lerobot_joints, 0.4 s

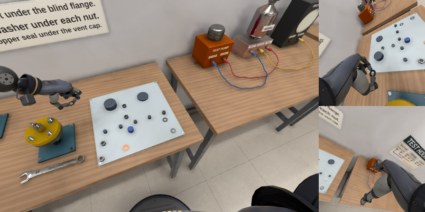R joints 132 59 -86 100 -86 98 -138, 479 -292 509, 0 0 -100, 100 0 0, 96, tips 15 -12 123, 21 106 124, 4 106 125, -13 107 122, -28 104 102. L joints 87 64 -99 95 105 -45 -29, 556 276 127, 0 0 -100, -61 79 0, 9, tips 18 -29 107, 18 -63 108, 6 -45 64, -10 -42 57, -22 -41 52. Torso joints 742. Camera 124 -13 600, 60 -10 -79, -17 -99 0
{"right_j1.pos": 132.0, "right_j2.pos": 58.9, "right_j3.pos": -85.7, "right_j4.pos": 100.5, "right_j5.pos": -85.8, "right_j6.pos": 98.0, "right_j7.pos": -138.0, "right_grip.pos": 100, "right_thumb_x.pos": 14.9, "right_thumb_y.pos": -12.0, "right_thumb_z.pos": 123.1, "right_index_x.pos": 21.1, "right_index_y.pos": 105.6, "right_index_z.pos": 124.2, "right_middle_x.pos": 3.9, "right_middle_y.pos": 106.3, "right_middle_z.pos": 125.3, "right_ring_x.pos": -12.5, "right_ring_y.pos": 106.7, "right_ring_z.pos": 121.6, "right_little_x.pos": -28.1, "right_little_y.pos": 104.4, "right_little_z.pos": 102.2, "left_j1.pos": 86.7, "left_j2.pos": 63.5, "left_j3.pos": -98.5, "left_j4.pos": 95.1, "left_j5.pos": 104.7, "left_j6.pos": -44.6, "left_j7.pos": -29.2, "left_grip.pos": 10, "left_thumb_x.pos": 17.7, "left_thumb_y.pos": -29.4, "left_thumb_z.pos": 106.8, "left_index_x.pos": 17.9, "left_index_y.pos": -62.8, "left_index_z.pos": 108.2, "left_middle_x.pos": 6.3, "left_middle_y.pos": -44.9, "left_middle_z.pos": 64.1, "left_ring_x.pos": -10.4, "left_ring_y.pos": -41.6, "left_ring_z.pos": 57.5, "left_little_x.pos": -21.8, "left_little_y.pos": -41.0, "left_little_z.pos": 52.2, "t1.pos": 742.0}

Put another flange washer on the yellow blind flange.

{"right_j1.pos": 131.8, "right_j2.pos": 59.2, "right_j3.pos": -85.8, "right_j4.pos": 101.0, "right_j5.pos": -85.9, "right_j6.pos": 97.7, "right_j7.pos": -137.9, "right_grip.pos": 100, "right_thumb_x.pos": 14.9, "right_thumb_y.pos": -12.0, "right_thumb_z.pos": 123.1, "right_index_x.pos": 21.1, "right_index_y.pos": 105.6, "right_index_z.pos": 124.3, "right_middle_x.pos": 3.9, "right_middle_y.pos": 106.3, "right_middle_z.pos": 125.3, "right_ring_x.pos": -12.6, "right_ring_y.pos": 106.7, "right_ring_z.pos": 121.6, "right_little_x.pos": -28.2, "right_little_y.pos": 104.3, "right_little_z.pos": 102.2, "left_j1.pos": 86.3, "left_j2.pos": 75.9, "left_j3.pos": -96.6, "left_j4.pos": 95.9, "left_j5.pos": 112.4, "left_j6.pos": -49.8, "left_j7.pos": -42.7, "left_grip.pos": 0, "left_thumb_x.pos": 17.4, "left_thumb_y.pos": -32.1, "left_thumb_z.pos": 104.9, "left_index_x.pos": 18.5, "left_index_y.pos": -58.2, "left_index_z.pos": 106.2, "left_middle_x.pos": 6.3, "left_middle_y.pos": -44.9, "left_middle_z.pos": 64.0, "left_ring_x.pos": -10.1, "left_ring_y.pos": -41.4, "left_ring_z.pos": 57.6, "left_little_x.pos": -21.4, "left_little_y.pos": -41.0, "left_little_z.pos": 52.1, "t1.pos": 744.9}
